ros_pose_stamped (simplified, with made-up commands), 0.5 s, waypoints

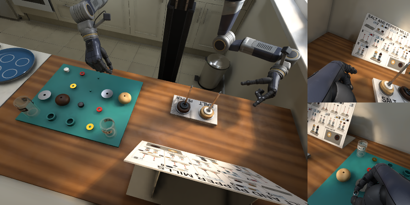R 459 -230 958, -7 45 -89, 99 15 -1, 3, tips 15 33 125, 16 58 126, 7 44 69, -10 41 62, -21 40 56. L 403 390 951, 30 -81 -50, -94 -34 0, 72, tips 15 12 123, 15 -106 124, 6 -44 74, -10 -40 66, -22 -39 59. Base. Camera 928 48 1463, -57 -8 -82, -24 97 7
right_pose: {position: {x: 0.4590, y: -0.2297, z: 0.9584}, orientation: {x: -0.634, y: -0.736, z: -0.152, w: 0.182}}
right_gripper: {position: 0.0025}
right_thumb: {thumb_x: 0.0148, thumb_y: 0.0333, thumb_z: 0.1249}
right_index: {index_x: 0.0161, index_y: 0.0577, index_z: 0.1261}
right_middle: {middle_x: 0.0065, middle_y: 0.0439, middle_z: 0.0694}
right_ring: {ring_x: -0.0099, ring_y: 0.0409, ring_z: 0.0620}
right_little: {little_x: -0.0215, little_y: 0.0402, little_z: 0.0559}
left_pose: {position: {x: 0.4031, y: 0.3897, z: 0.9506}, orientation: {x: 0.709, y: -0.498, z: 0.409, w: 0.285}}
left_gripper: {position: 0.0719}
left_thumb: {thumb_x: 0.0151, thumb_y: 0.0123, thumb_z: 0.1230}
left_index: {index_x: 0.0153, index_y: -0.1056, index_z: 0.1237}
left_middle: {middle_x: 0.0062, middle_y: -0.0437, middle_z: 0.0742}
left_ring: {ring_x: -0.0097, ring_y: -0.0402, ring_z: 0.0660}
left_little: {little_x: -0.0216, little_y: -0.0386, little_z: 0.0594}
base: {forward: 0.0000, left: 0.0000, turn_left: 0.000}

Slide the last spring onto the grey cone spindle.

right_pose: {position: {x: 0.4897, y: -0.0516, z: 1.0325}, orientation: {x: -0.817, y: -0.525, z: -0.200, w: 0.129}}
right_gripper: {position: 0.0000}
right_thumb: {thumb_x: 0.0155, thumb_y: 0.0382, thumb_z: 0.1239}
right_index: {index_x: 0.0167, index_y: 0.0524, index_z: 0.1250}
right_middle: {middle_x: 0.0065, middle_y: 0.0438, middle_z: 0.0692}
right_ring: {ring_x: -0.0100, ring_y: 0.0410, ring_z: 0.0619}
right_little: {little_x: -0.0211, little_y: 0.0401, little_z: 0.0557}
left_pose: {position: {x: 0.4029, y: 0.3900, z: 0.9507}, orientation: {x: 0.709, y: -0.498, z: 0.409, w: 0.285}}
left_gripper: {position: 0.0718}
left_thumb: {thumb_x: 0.0151, thumb_y: 0.0120, thumb_z: 0.1231}
left_index: {index_x: 0.0154, index_y: -0.1057, index_z: 0.1241}
left_middle: {middle_x: 0.0060, middle_y: -0.0433, middle_z: 0.0747}
left_ring: {ring_x: -0.0098, ring_y: -0.0402, ring_z: 0.0659}
left_little: {little_x: -0.0214, little_y: -0.0386, little_z: 0.0600}
